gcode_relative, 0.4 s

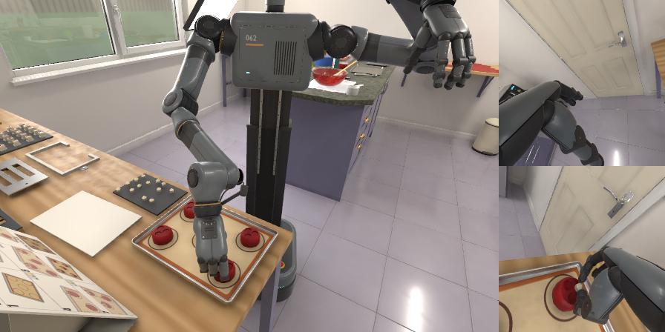R 699 -59 36, 0 1 -100, 96 26 0, 5, tips 16 30 107, 25 58 109, 6 45 64, -14 43 57. L 440 358 445, 0 -2 -100, -97 -24 1, 96, tips 17 13 122, 29 -106 123, 6 -107 125, -18 -107 121. Base. Camera 1081 56 572, -84 -11 -53, -14 99 2

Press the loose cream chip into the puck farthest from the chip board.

T1 G91 G1 X-12.6 Y-7.2 Z7.2 A0.0 B0.0 C0.0 S9.6
T1 M100 (thumb) 1.0 -0.5 -0.1
T1 M100 (index) 0.2 5.6 -0.1
T1 M100 (middle) 0.0 -1.5 8.0
T1 M100 (ring) -0.2 -0.2 4.6
